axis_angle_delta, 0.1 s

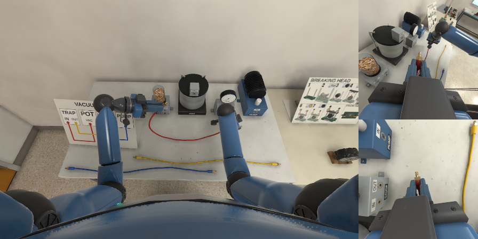R 517 -334 90, 9 -49 -87, -99 -17 -1, 14. L 519 70 303, 25 -86 -46, -94 -32 9, 14. Base. Camera 97 -2 898, 51 -2 -86, -3 -100 0

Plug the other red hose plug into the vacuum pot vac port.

right position: 0.8 2.1 1.8; rotation: 0.00 0.03 1.00 9.5; gripper: 0.0
left position: 0.8 -0.4 -2.6; rotation: 0.34 0.32 0.89 9.0; gripper: 0.0
base: 0.0 0.0 0.0
